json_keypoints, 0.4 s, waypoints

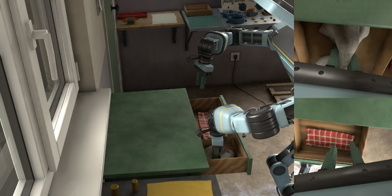R 498 -263 213, 16 6 -98, 33 -94 0, 31. L 480 78 22, 0 0 -100, -14 -99 0, 19. Base. Camera 786 1362 1058, 0 -87 -49, -100 4 -6
{"right": {"points": [478.3, -270.1, 331.1, 489.5, -239.1, 213.0, 506.4, -287.1, 212.9]}, "left": {"points": [479.9, 78.7, 141.8, 477.2, 59.0, 21.8, 482.7, 97.3, 21.7]}, "base": [0.0, 0.0, 0.000]}

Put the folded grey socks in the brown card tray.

{"right": {"points": [478.6, -269.8, 331.0, 490.0, -238.7, 212.9, 506.9, -286.6, 212.9]}, "left": {"points": [480.0, 78.8, 141.3, 474.6, 39.3, 21.5, 485.8, 117.2, 21.2]}, "base": [0.5, 0.1, 0.000]}
